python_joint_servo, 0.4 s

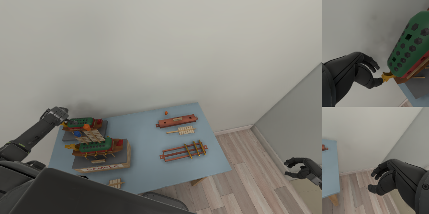R joints 15 104 -63 124 4 -22 117, 362 -418 251, 9 24 -97, 94 -35 0, 22, tips 13 22 104, 20 57 106, 5 57 105, -8 33 56, -18 33 50. L joints -8 57 -4 72 9 -43 28, 382 675 142, -22 52 -83, -92 -40 0, 23, tips 13 -21 104, 20 -57 105, 5 -57 105, -8 -34 55, -18 -34 49. Torso joints 926. Base. Head 15 52. Camera 124 19 789, 59 15 -79, 25 -97 0
right.servo_j([0.266, 1.816, -1.104, 2.159, 0.077, -0.389, 2.048])
right.gripper.move(0.022)
right.move_thumb(0.013, 0.022, 0.104)
right.move_index(0.020, 0.057, 0.106)
right.move_middle(0.005, 0.057, 0.105)
right.move_ring(-0.008, 0.033, 0.056)
right.move_little(-0.018, 0.033, 0.050)
left.servo_j([-0.142, 0.990, -0.069, 1.249, 0.160, -0.759, 0.496])
left.gripper.move(0.023)
left.move_thumb(0.013, -0.021, 0.104)
left.move_index(0.020, -0.057, 0.105)
left.move_middle(0.005, -0.057, 0.105)
left.move_ring(-0.008, -0.034, 0.055)
left.move_little(-0.018, -0.034, 0.049)
torso.move(0.926)
base.move(0.000, 0.000, 0.000)
head.move(0.254, 0.909)

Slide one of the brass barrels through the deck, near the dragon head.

right.servo_j([0.266, 1.816, -1.105, 2.159, 0.076, -0.389, 2.049])
left.servo_j([-0.145, 0.993, -0.068, 1.257, 0.164, -0.765, 0.495])
left.gripper.move(0.030)
left.move_thumb(0.012, -0.012, 0.106)
left.move_index(0.018, -0.068, 0.107)
left.move_middle(0.004, -0.047, 0.098)
left.move_ring(-0.009, -0.034, 0.055)
base.move(0.000, 0.000, 0.001)
